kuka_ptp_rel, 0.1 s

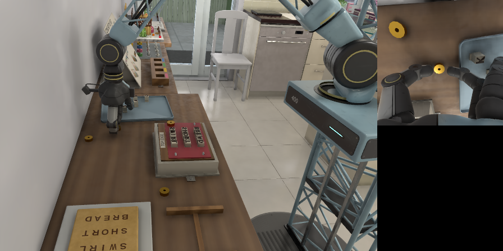R joints 22 47 4 96 -9 37 91, 729 -237 12, 0 -4 -100, -21 -98 4, 29, tips 0 -27 158, 30 122 159, 0 25 160, -30 125 157. Torso joints 531. Base. Camera 728 715 545, -23 -84 -48, -97 23 7

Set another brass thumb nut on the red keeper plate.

GRIP(19.4)
SET_thumb({thumb_x 0.0, thumb_y 1.0, thumb_z 0.0})
